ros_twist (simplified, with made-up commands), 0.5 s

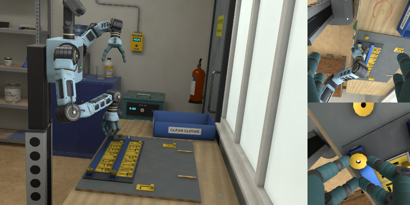R 298 -119 51, -5 -7 -100, 80 -60 1, 19, tips 18 -18 130, 19 17 130, -19 5 126, -19 -6 126. L 301 141 444, -1 -34 -94, 100 0 -1, 112, tips 19 66 131, 19 -66 131, -19 -66 131, -19 66 131. Base. Camera 330 -1801 652, 12 97 -23, 99 -10 7

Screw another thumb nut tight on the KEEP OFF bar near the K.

right_twist: {linear: {x: -0.005, y: 0.004, z: -0.001}, angular: {x: 0.00, y: 0.00, z: -0.30}}
right_gripper: {position: 0.004}
right_thumb: {thumb_x: 0.000, thumb_y: 0.000, thumb_z: 0.000}
right_index: {index_x: 0.000, index_y: -0.001, index_z: -0.002}
right_middle: {middle_x: 0.000, middle_y: 0.000, middle_z: 0.000}
right_ring: {ring_x: 0.000, ring_y: 0.000, ring_z: 0.000}
left_twist: {linear: {x: 0.000, y: 0.001, z: 0.000}, angular: {x: 0.00, y: 0.00, z: 0.00}}
left_gripper: {position: 0.112}
left_thumb: {thumb_x: 0.000, thumb_y: 0.000, thumb_z: 0.000}
left_index: {index_x: 0.000, index_y: 0.000, index_z: 0.000}
left_middle: {middle_x: 0.000, middle_y: 0.000, middle_z: 0.000}
left_ring: {ring_x: 0.000, ring_y: 0.000, ring_z: 0.000}
cmd_vel: {linear: {x: 0.000, y: 0.000}, angular: {z: 0.000}}
